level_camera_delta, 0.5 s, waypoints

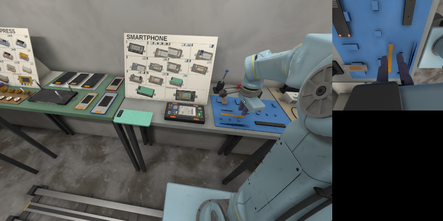R 327 381 378, 13 99 -1, 6 -2 -100, 18. Base. Head 8 46. Camera 427, 0 72 70, 100 0 0

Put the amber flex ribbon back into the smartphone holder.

R524508500502522494500 B500499500
